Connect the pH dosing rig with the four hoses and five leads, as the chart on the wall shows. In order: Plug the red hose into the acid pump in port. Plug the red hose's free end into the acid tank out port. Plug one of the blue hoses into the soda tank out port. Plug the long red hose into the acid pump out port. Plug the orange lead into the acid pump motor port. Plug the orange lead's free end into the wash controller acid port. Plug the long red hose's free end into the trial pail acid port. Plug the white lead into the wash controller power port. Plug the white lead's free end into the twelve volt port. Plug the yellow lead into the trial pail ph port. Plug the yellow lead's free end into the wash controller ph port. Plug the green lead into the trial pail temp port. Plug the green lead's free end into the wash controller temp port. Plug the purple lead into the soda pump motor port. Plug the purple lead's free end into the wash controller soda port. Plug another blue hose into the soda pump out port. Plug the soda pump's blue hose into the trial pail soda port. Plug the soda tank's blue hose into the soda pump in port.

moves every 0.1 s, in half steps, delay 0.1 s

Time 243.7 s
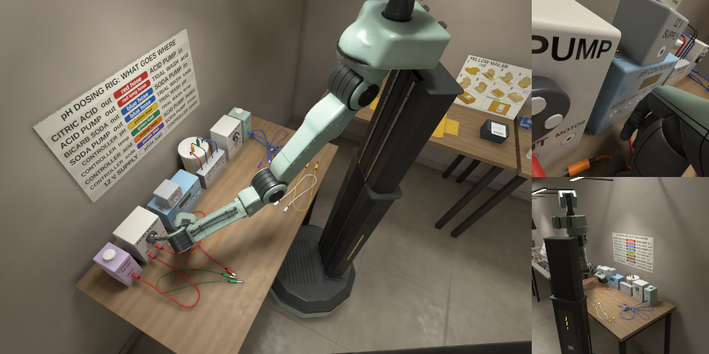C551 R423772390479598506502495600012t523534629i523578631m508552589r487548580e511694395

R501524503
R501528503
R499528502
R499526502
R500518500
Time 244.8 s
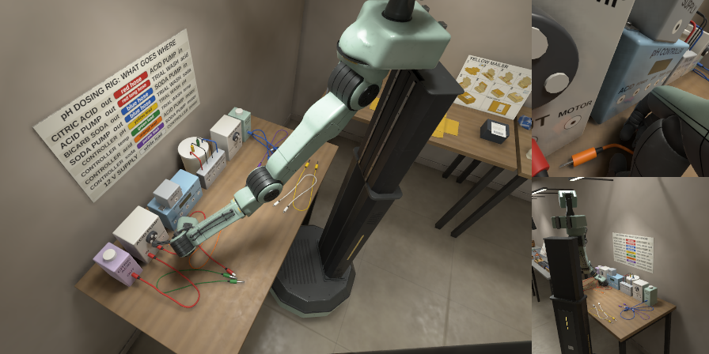C551 R423781390479598506502495600011t522535628i523577631m508552589r487548580e507690393

Ri501495500
Rt500502501i501495500
Ri500495500
Rt499502500i500495500
Rt499503500i500495500
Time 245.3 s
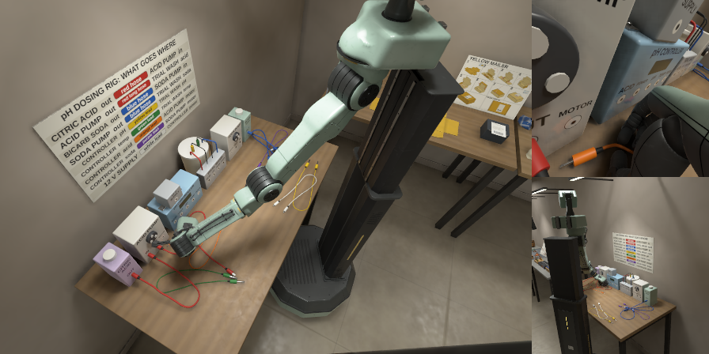C551 R423781390479598506502495600002t523539629i525568631m508552589r487548580e507690393

Rt500504500i501495500
Rt500504501
Rt500504500i500496499
Rt500504500i501495499
Rt500504500
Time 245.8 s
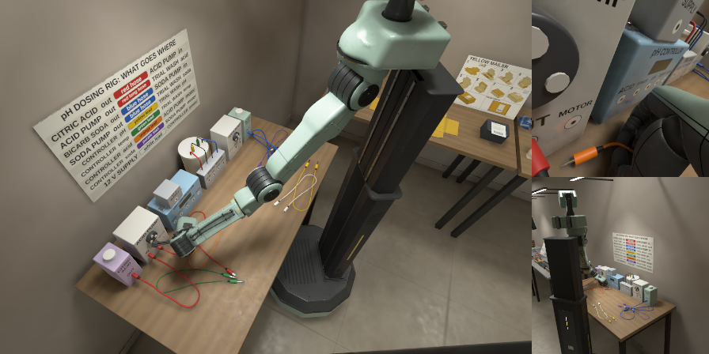C551 R423781390479598506502495600000t522544629i525563631m508552589r487548580e507690393

Rt500504500
Rt500501500i500499499
Rt500503498i500496497m500500499r500500499
Rt501505497i501494496m500500496r500500496
Rt500506497i501493496
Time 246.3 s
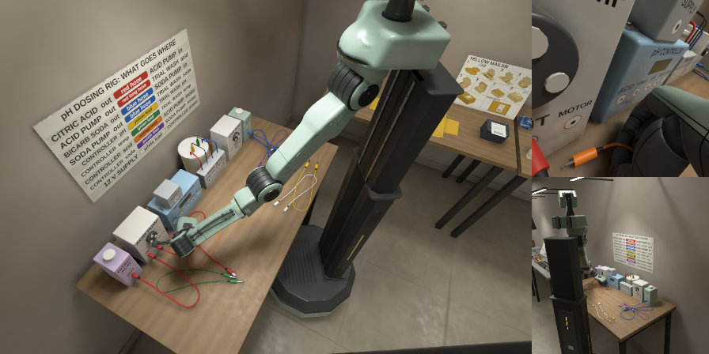C551 R423781390479598506502495600000t522545629i526561630m508552589r487548580e507690393

Rm500500496r500500496
Rm500500496r500500497
Rm500500496r500500497
Rm500500496r500501497
Rm500500496r500501497
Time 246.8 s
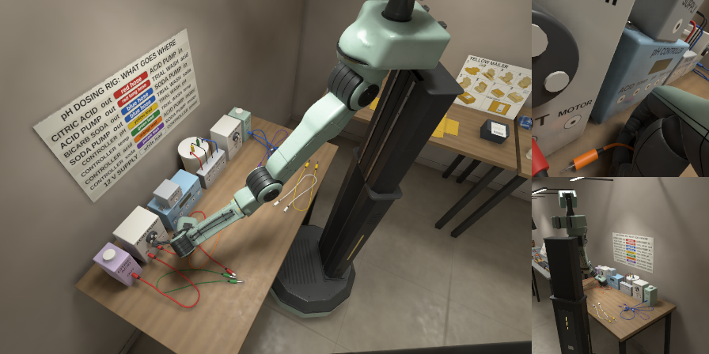C551 R423781390479598506502495600000t522546628i526559629m508552582r487548574e507690393

Rm500500496r500501497
Rm500500497r500501497
R502490501500498500500m500501498r500501497
R504472500500496500500m500501498r500501498
R508458496500494500500t501505498i501496497r500502498
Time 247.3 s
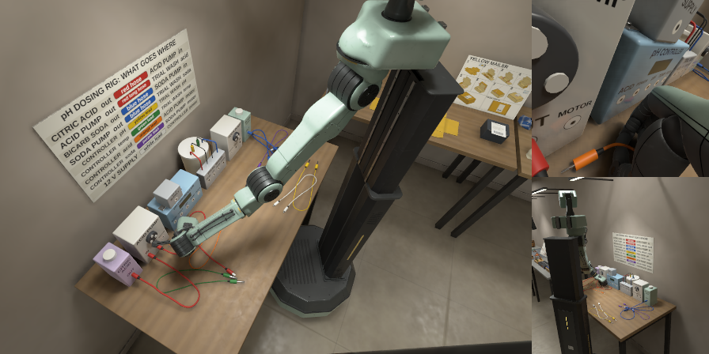C551 R423780390479598506501495600000t522546628i526559629m509553577r487550569e508691393

R515456495500488500500t501504499i501496498m500501499
R519458494500484500500t501505498
R524462494500478500500t501506498i501495497
R526464493500472500500
R532468495501466498500
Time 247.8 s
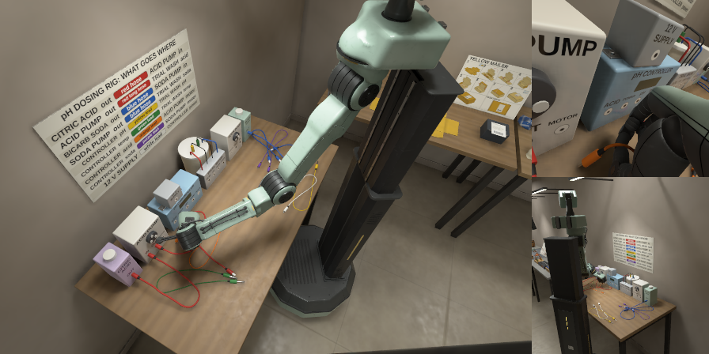C551 R427769389479598502488495599000t522546628i526559630m508554575r486552567e521702399

R537478497503456497500
R543490499503446497500
R547496500502440494500
R547496500502440494500
R545496500503440497500
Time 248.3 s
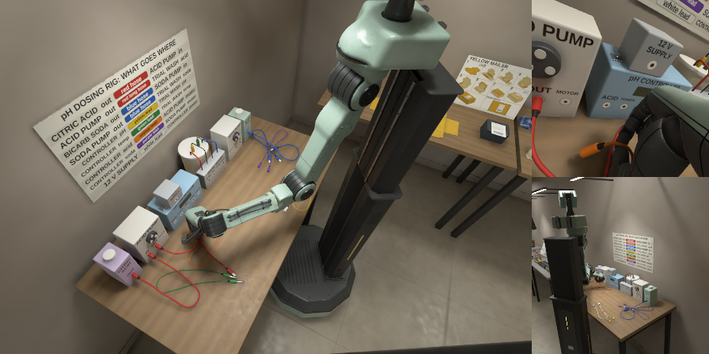C551 R438764388483599496446495584000t522546628i526559630m508554575r486552567e542713410

R546496498503438497500
R546496498503438497500i501494497
R546498498504440500500
R541506498504440500500
R536514496503440499500
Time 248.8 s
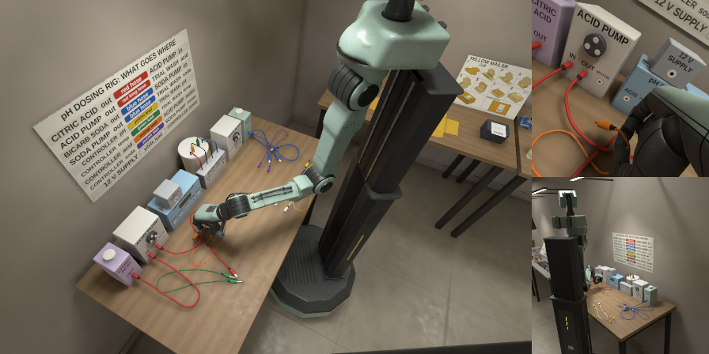C551 R453763387491599492406494534000t522546629i527559630m508554575r486552567e566717424

R529518496503444499500
R526520495503446499500
R524520494502448501500
R524520494502450501500
R526520495502450501500
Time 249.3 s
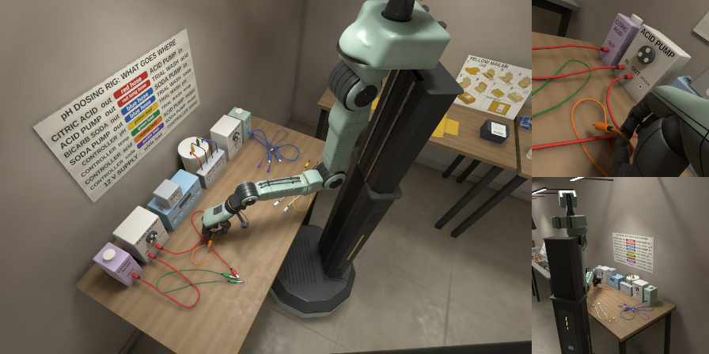C551 R461768386496600492402494482000t522546629i527559630m508554575r486552567e574717427

R526520495502448501500
R526520495502448501500
R526522493502446501500
R526522493502446501500
R524518494502452501500
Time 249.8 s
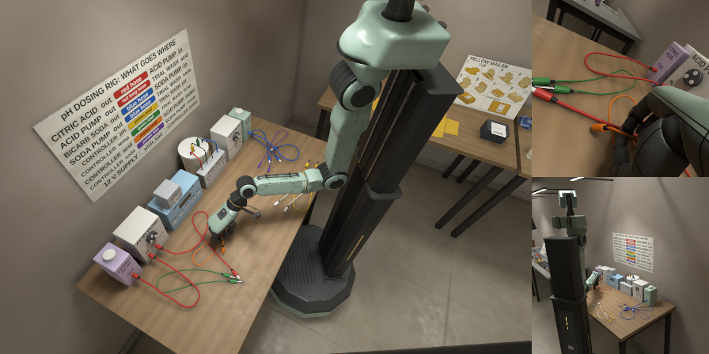C551 R467773384498600493420494441000t522546629i527559630m508554575r486552567e574717426

R517514494502462501500
R510508497500478500500
R504502501500492500500
hold
R500500500
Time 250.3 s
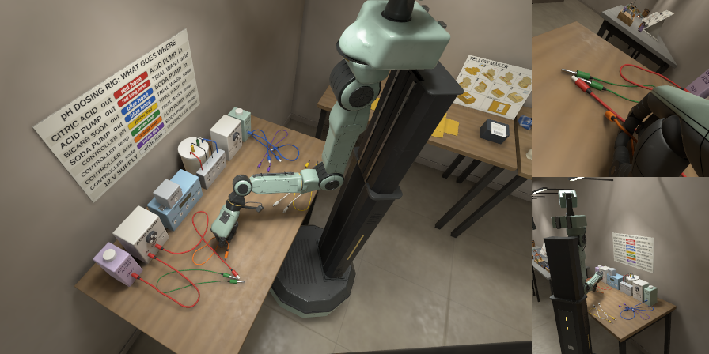C551 R471776383499600493440494420000t522546629i527559630m508554575r486552567e571717426

hold
hold
hold
R501502498
hold
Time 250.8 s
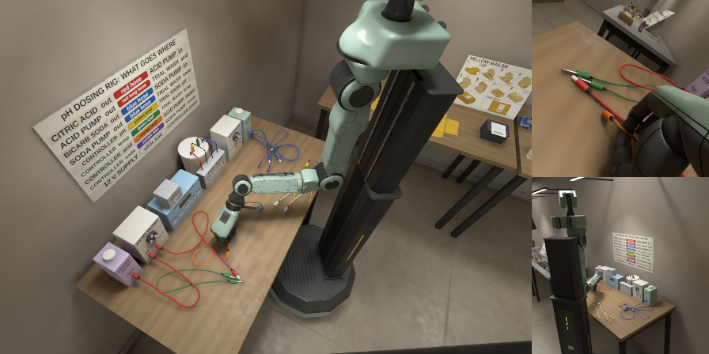C551 R471776383499600494440494420000t522546629i527559630m508554575r486552567e571717426

R500500500
hold
hold
hold
hold
hold
